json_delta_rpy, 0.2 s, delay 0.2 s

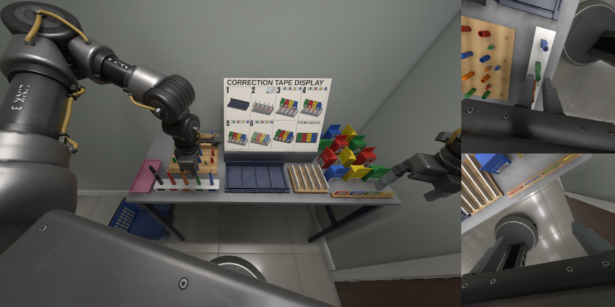R 445 -385 210, 0 0 -100, 0 -100 0, 110. L 395 230 133, 0 0 -100, -96 -27 0, 16. Camera 125 21 597, 63 18 -76, 27 -96 0

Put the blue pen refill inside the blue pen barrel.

{"left": {"position": {"x": 0.1, "y": 0.0, "z": 8.7}}}
